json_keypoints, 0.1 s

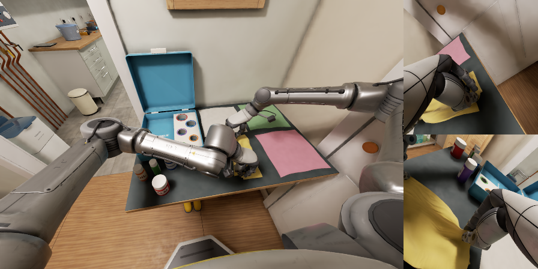R 550 -261 50, 0 2 -100, 3 100 2, 0, tips 16 33 134, 19 49 134, 7 49 135, -12 52 131. L 357 -230 50, 0 -1 -100, 3 100 -1, 0, tips 18 -45 132, 25 -60 135, 6 -49 133, -12 -52 132. Base. Head -12 46. Camera 135 -19 541, 68 -14 -72, -20 -98 0
{"right": {"points": [549.4, -262.9, 169.8, 549.3, -270.6, 49.6, 550.0, -250.6, 50.0], "thumb": [15.7, 33.3, 134.3], "index": [19.1, 48.8, 133.5], "middle": [6.9, 49.2, 134.7], "ring": [-11.6, 51.8, 130.9]}, "left": {"points": [357.1, -228.6, 170.4, 357.6, -219.9, 50.3, 356.9, -239.9, 50.5], "thumb": [17.9, -45.4, 132.0], "index": [24.7, -60.1, 135.3], "middle": [6.1, -49.5, 133.5], "ring": [-11.6, -51.8, 131.6]}, "base": [0.0, 0.0, 0.000], "head": [-0.202, 0.799]}

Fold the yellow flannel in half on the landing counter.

{"right": {"points": [550.1, -259.9, 166.7, 550.3, -267.4, 46.5, 550.9, -247.4, 46.9], "thumb": [17.7, 56.1, 126.3], "index": [21.5, 39.3, 129.3], "middle": [5.8, 45.3, 132.1], "ring": [-11.6, 51.7, 130.9]}, "left": {"points": [357.0, -225.4, 165.5, 357.5, -216.5, 45.4, 356.8, -236.5, 45.6], "thumb": [18.8, -59.9, 126.1], "index": [22.9, -48.4, 131.0], "middle": [5.8, -47.0, 131.8], "ring": [-11.6, -52.5, 131.5]}}
